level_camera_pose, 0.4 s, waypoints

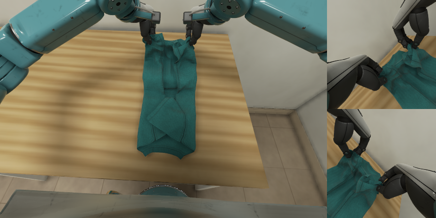R 92 310 434, -7 100 5, -14 -6 99, 0, tips 16 46 121, 22 59 126, 4 52 123. L -47 309 442, 7 100 6, -23 7 -97, 0, tips 17 -44 122, 21 -60 125, 5 -58 125. Base. Camera 1266, 0 86 51, 100 0 0
R523577359493600505486494599000t500500500i500500500m500500500 L488577361507600506477507403000t500500500i500500500m500500500 B500500500

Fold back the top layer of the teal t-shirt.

R523572352493600501487498599000t505530482i498473487m501492496 L488572354507599508477510403000t503470483i498527487m500513494
